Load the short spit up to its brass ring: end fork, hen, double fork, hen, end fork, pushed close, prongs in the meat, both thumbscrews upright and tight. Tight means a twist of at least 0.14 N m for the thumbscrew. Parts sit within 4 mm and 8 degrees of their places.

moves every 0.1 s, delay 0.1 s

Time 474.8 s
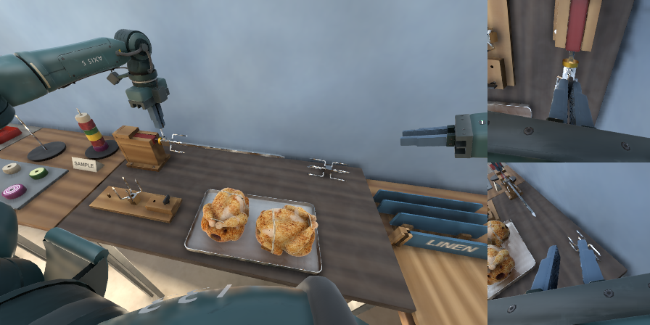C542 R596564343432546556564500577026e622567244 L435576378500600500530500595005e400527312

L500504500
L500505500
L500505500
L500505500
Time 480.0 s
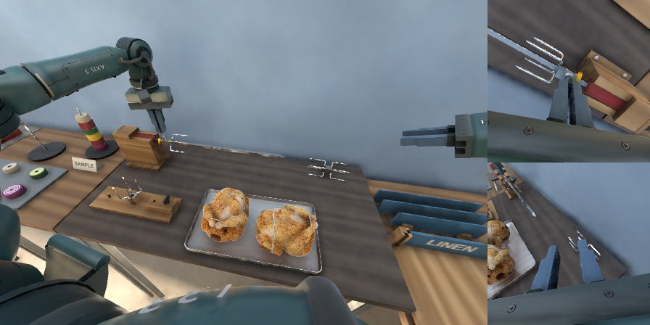C542 R596564343432546556564500577026e622567244 L435580378500600501400500500005e399531312

hold
L500500500
hold
hold
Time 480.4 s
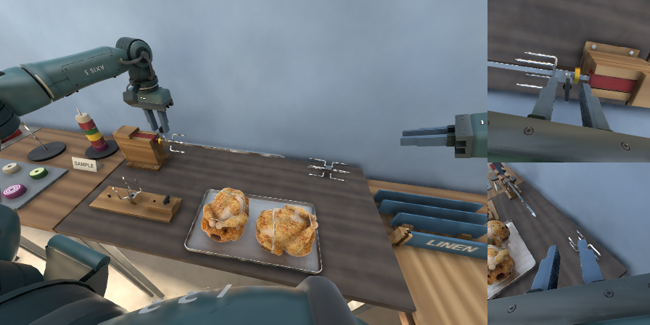C542 R596564343432546556564500577026e622567244 L434580378500600502404499528032e399531312

L501500500500496500500
L501500500500478500500
L500500500500458500500e501495500
L500500500500448499500
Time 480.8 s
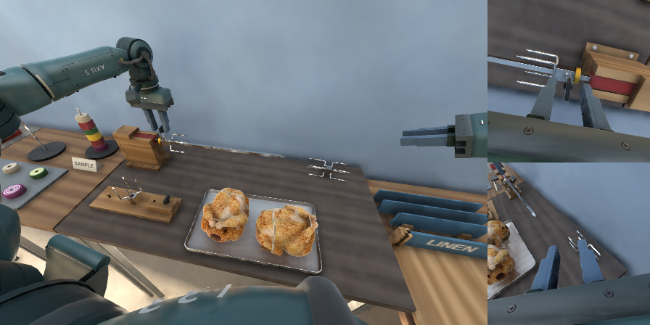C542 R596564343432546556564500577026e622567244 L435580378500600501401499515032e399531312

L500500500500447499500
L499501500500446499500
L500500500500445500500
L500500500500445500500
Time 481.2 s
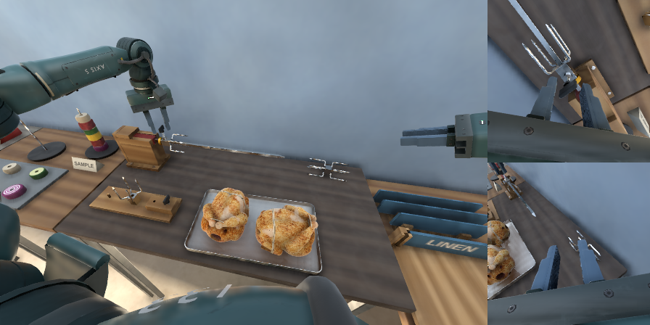C542 R596564343432546556564500577026e622567244 L435580378500600501419501441032e399530312

L500500500500445500500
L499500500500446499500e500497500
L500499500501445499500
L500499500501446500500
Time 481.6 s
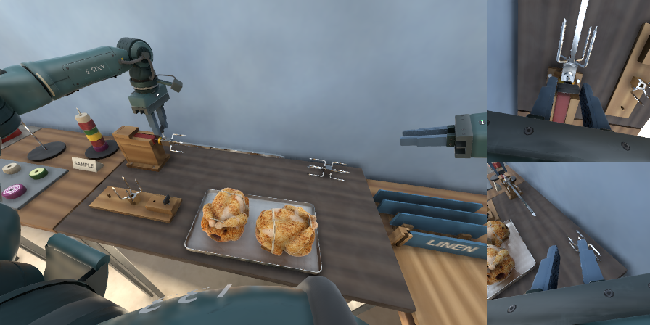C542 R596565343432546556564500577026e622567244 L434580378500600500486500401032e399530312

L500500500500445500500
L500501500500445499500
L500500500500446499500
L500500500500446500500e500497499
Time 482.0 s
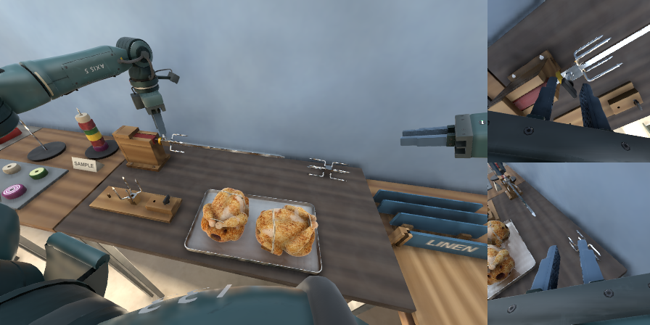C542 R596565343432546556564500577026e622567244 L434580378500600501562500421032e399530312

L501500500500445500500
L501500500500446500500
L500500500500446500500
L499500500501446500500
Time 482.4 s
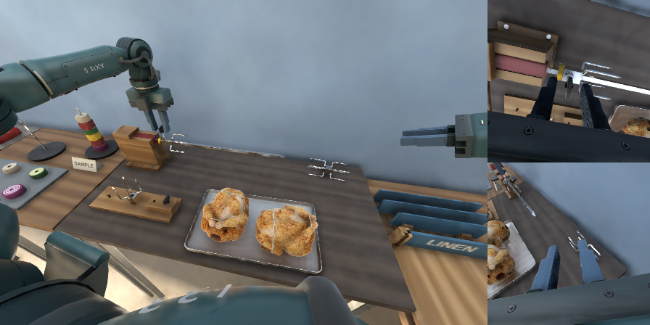C542 R596564343432546556564500577026e622567244 L435580378500600501599500489032e399530312

L500500500501445500500e500497500
L500500500500445499500
L500499501500446499500
L499500500500445500500
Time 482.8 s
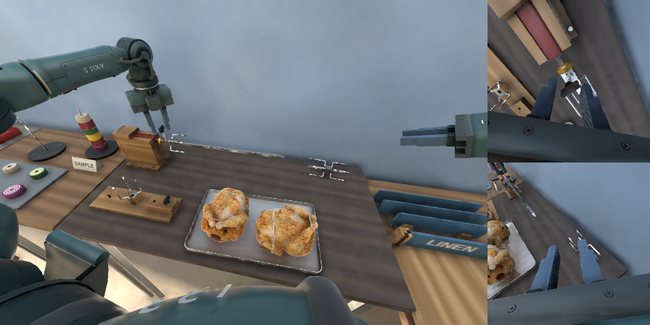C542 R596564343432546556564500577026e622567244 L435580378500600501577499564032e399529312

L500500500500446500500
L500500500500447499500e501497501
L500500500500446499500
L500500500500446500500
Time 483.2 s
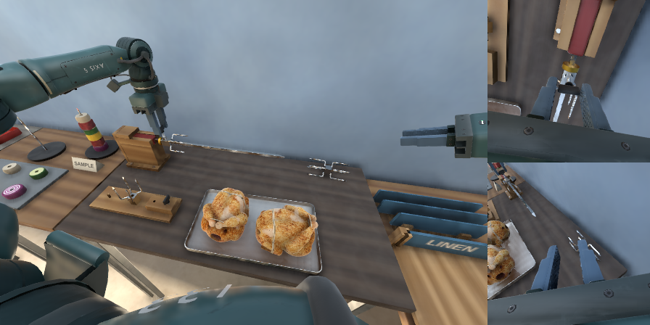C542 R596565343432546556564500577026e622567244 L434580378500600501508499600032e399529312

L500500500500449500500
L500500500500468500500
L500500500500488500500
hold
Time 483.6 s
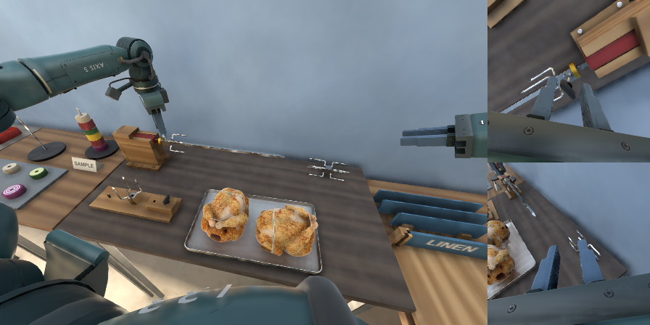C542 R596565343432546556564500577026e622567244 L434580378500600501444499583032e399529312

L500500500500500500468
hold
hold
hold
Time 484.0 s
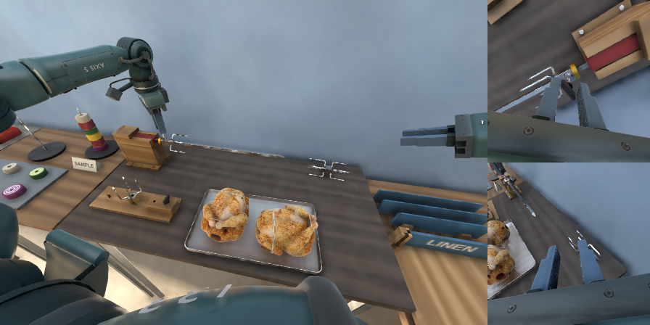C542 R596564343432546556564500577026e622567244 L435580378500600501442499582019e399529312

hold
hold
hold
hold
L500500500500523500500
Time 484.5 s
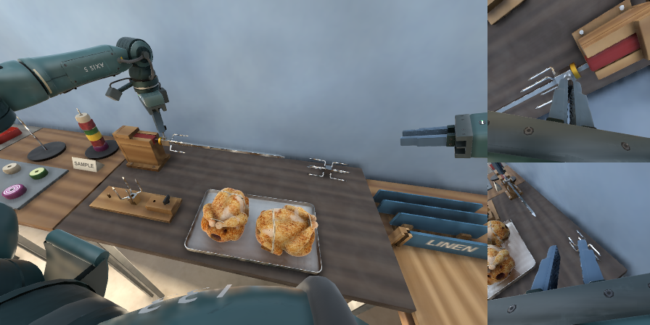C542 R596564343432546556564500577026e622567244 L434580378500600501443499582005e399529312

L500500500500545500500
L500500500500554500500e500499500
L500500500500554501500
L500500500500554501500
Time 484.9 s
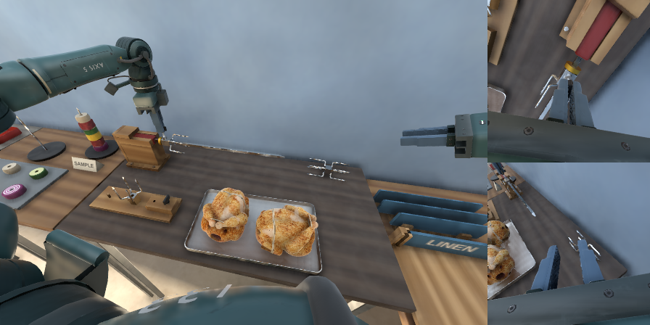C542 R596564343432546556564500577026e622567244 L435580378500600501500499600005e399529312

L500501500500554500500
L500501500500554500500
L500501499500555501500e500499500
L500501499500555501500
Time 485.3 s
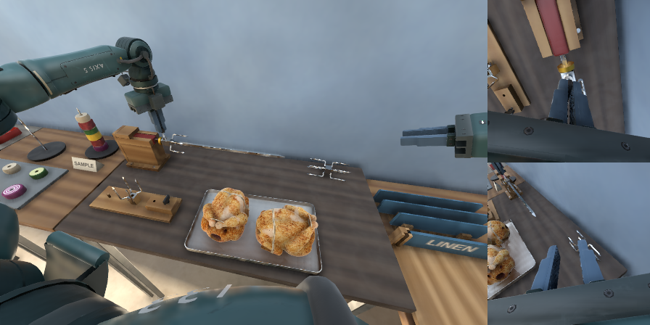C542 R596564343432546556564500577026e622567244 L435580378501600501572499570005e399530312

L500501499500555501500
L499500499499554501500
L499500499499555501500
L500500499499554501500
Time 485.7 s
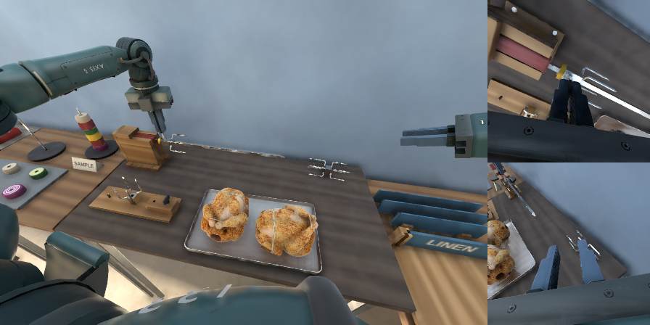C542 R596565343432546556564500577026e622567244 L435580378500600502600500496005e399530312

L499500499499554501500e500498499
L499500499499554501500
L498500499499554501500
L498500499499554501500
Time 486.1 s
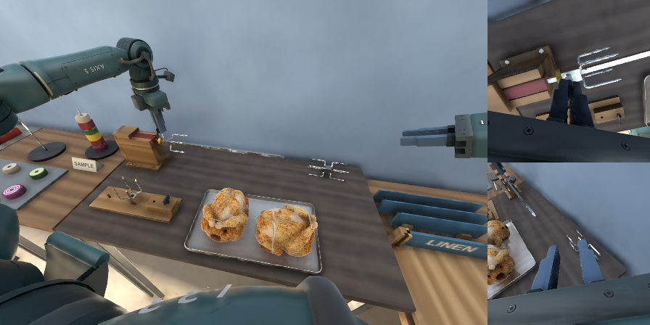C542 R596565343432546556564500577026e622567244 L435580378500600501567501426005e399530312

L498500500499554501500
L498500500499554501500
L497500500500554501500e500498500
L497500500500554501500
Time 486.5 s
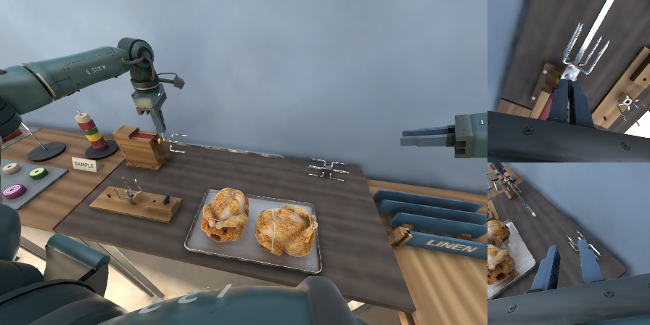C542 R596565343432546556564500577026e622567244 L435580378500600501494501400005e399531312

L497500501500554501500
L497500501500554501500
L497500501500553501500
L498500501500554501500
